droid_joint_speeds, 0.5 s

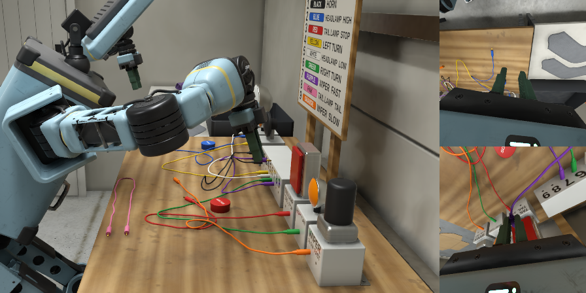R joints 146 61 -97 108 86 -97 84, 531 -366 170, 28 -20 -94, 63 77 2, 10. L joints 155 88 -85 125 111 -104 13, 365 393 217, 23 -14 -96, 50 87 0, 26. Torso joints 338. Base. Camera 78 -1334 519, 33 90 -30, 94 -33 3

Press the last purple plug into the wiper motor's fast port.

[-0.01, 0.20, 0.03, 0.01, -0.04, 0.02, -0.30, 1.00, 0.00, 0.00, 0.00, 0.00, 0.00, 0.00, 0.00, 0.76, 0.000, 0.000, 0.000, 0.000]
